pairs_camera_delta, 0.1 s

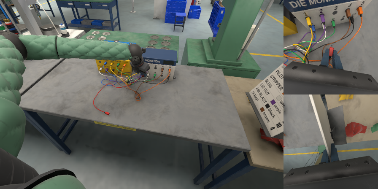R 687 -101 506, -20 66 72, 96 28 0, 4. L 14 -132 872, 26 41 87, 78 45 -44, 12. Base. Head 19 45. Camera 668, 0 -71 -71

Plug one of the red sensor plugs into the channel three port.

R: position x=+0 y=-2 z=-2 rotation rx=+0.1 ry=-0.2 rz=+0.2 grip=-4 | L: position x=+47 y=-31 z=+33 rotation rx=+1.9 ry=-10.7 rz=-12.0 grip=-12 | base forward=+0 left=+0 turn_left=+0.0
